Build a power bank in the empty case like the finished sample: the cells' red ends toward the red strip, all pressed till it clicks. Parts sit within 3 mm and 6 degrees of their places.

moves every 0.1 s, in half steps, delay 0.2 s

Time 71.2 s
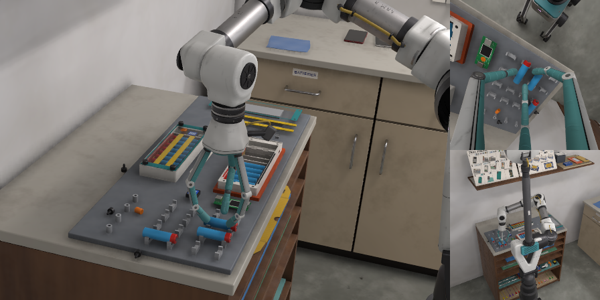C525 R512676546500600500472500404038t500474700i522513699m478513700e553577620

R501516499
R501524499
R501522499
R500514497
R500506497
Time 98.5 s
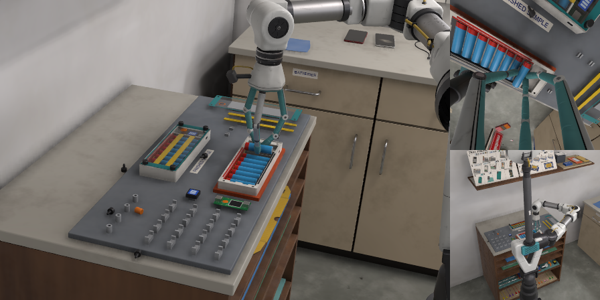C525 R534677631500600500528500596012t500477699i506505699m495505699e616600665

R500486492496500501500t500498500i502501500m498501500
R497484486489500503500t500495500i506503500m493503500
R495484477482500504500t500494500i513507500m487507500
R493492473479500507500t500496500i512506500m487506500
R495500477483500505500t500501500
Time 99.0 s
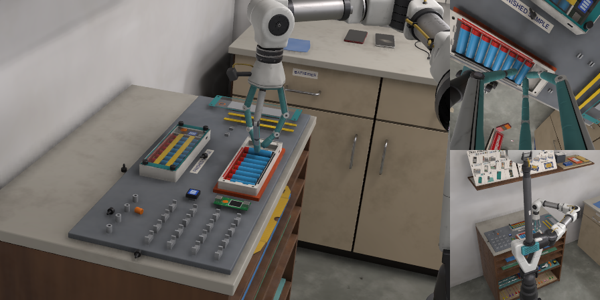C525 R534676630499600497528503596020t500473699i509506699m492506699e617600665

R497508486t500503500i503501500
R500512494t500504500
R500514497t500504500m499500500
R501514499
R501518499i501501501
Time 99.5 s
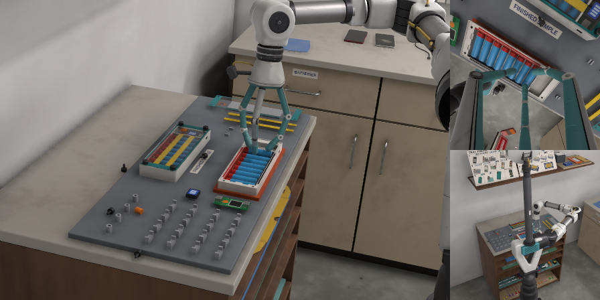C525 R532676625496599487528514595039t500472699i521512699m479512699e618601665

Rm500502501
Ri502503502
Ri503505502m500505501
R503506500i503506502
Rm500506502
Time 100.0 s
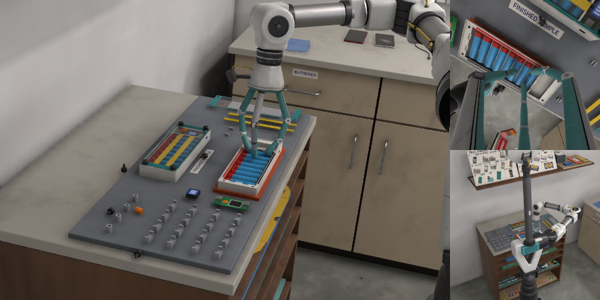C525 R532678625496599487528514595035t500475699i521509698m478509699e618602665

Ri503507502m500507502
Ri503507502m499507502
R501502501t500501500i501504501m500504501
R501488499t500504499i494499499m506499499
R494472491t500508498i488495497m512495497
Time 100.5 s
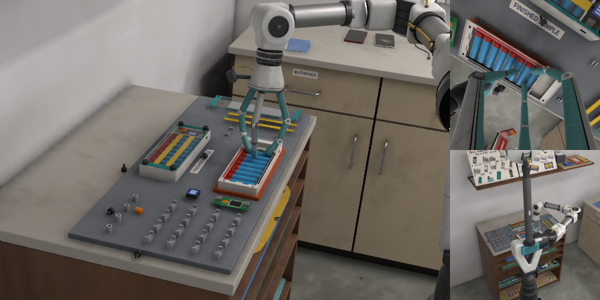C525 R532678625496599486528514595036t500475699i521510699m479510699e618602665

R479462467503500500500t500500501i501502500m500502500e469478494
R460462438506500497500
R438474407509500497500t500496501i507504502m493504502
R423488388509500497500
R417496377510500499500e362472449
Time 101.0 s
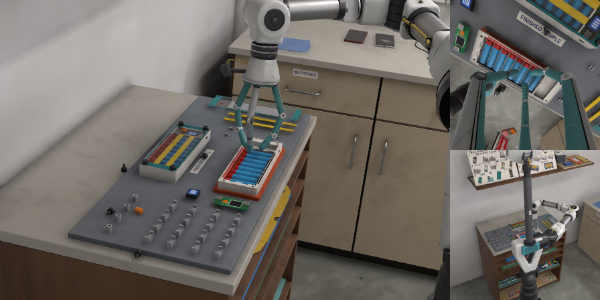C525 R528673619497599488528512595033t500477700i520511699m481511699e613599665

R417498377510500499500e362472438
R417496377510500499500e366472427
R419498378510500499500
R426504388509500497500
R435510404507500499500
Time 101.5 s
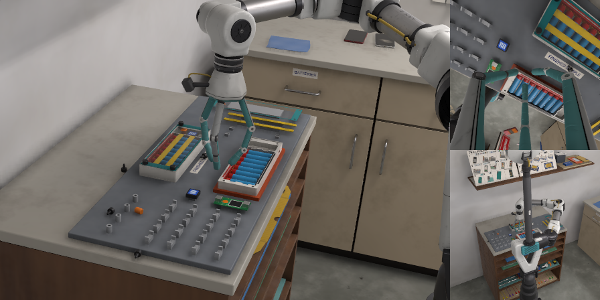C525 R509672594499600496528504596035t500476699i521512700m480512700e582592653

R457522436
R477528464
R492524486501500501500
hold
hold
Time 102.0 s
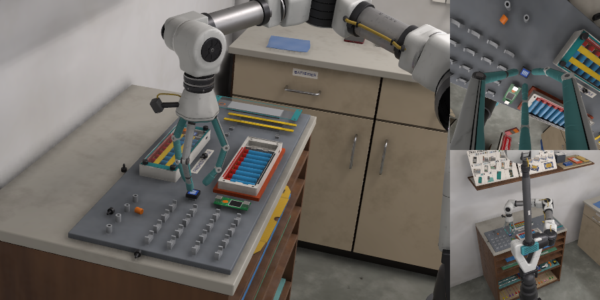C525 R498676578501600500528500596035t500476699i521512700m480512700e563592638

R503498497
hold
hold
hold
R501506499
R503516500499500501500
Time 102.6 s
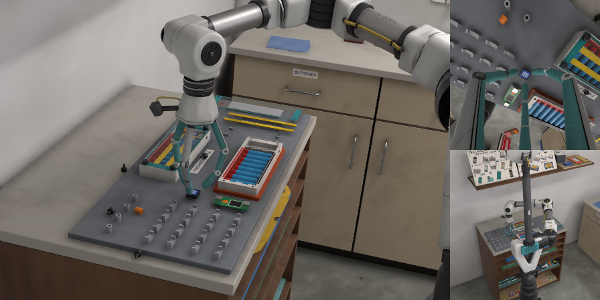C525 R497677578500600500528500596035t500476699i521512700m480512700e562593638

R503522500
R504522499
R503514497
hold
hold
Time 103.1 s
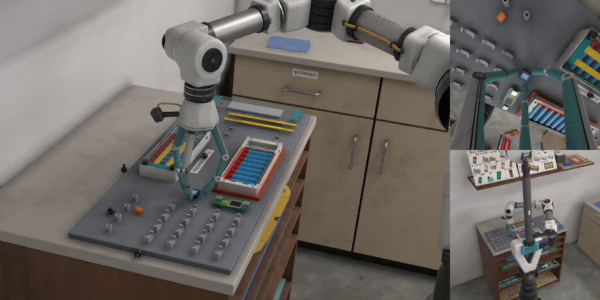C525 R498681578500600499528501596035t500476699i521512700m480512700e562594638

hold
Rt500502500i497499500m502498500
Rt500505500i495497500m504497500
hold
Rt500503499i496498499m504498499
R500494497t500505498i492495497m509496497
R501482499501502501500i492495497
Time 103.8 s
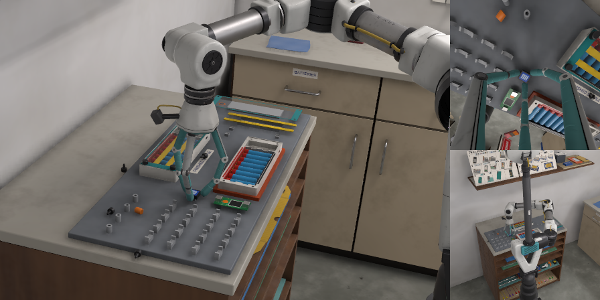C525 R498682578500600500528500596027t500480699i517510700m482510700e562595638

R504468496501508501500t500505499i491495497m509495497
R514462495500526500500e510478504
R524468491500546500500i491496498m508496498e510478504
R538480488500574500500e513480507
R547490482500596500500e518478510
